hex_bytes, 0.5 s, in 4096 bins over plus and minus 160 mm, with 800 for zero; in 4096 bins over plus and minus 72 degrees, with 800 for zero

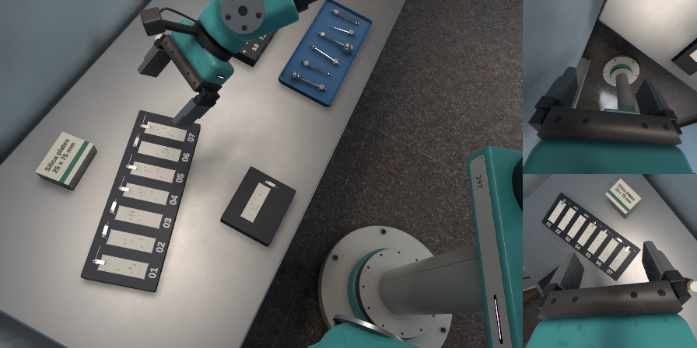R -58 519 340, -58 71 -41, -57 0 82, 94. L 77 455 -102, 0 100 0, 10 0 99, 94. Camera 678, 16 91 38, 99 -17 0

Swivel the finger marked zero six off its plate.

done
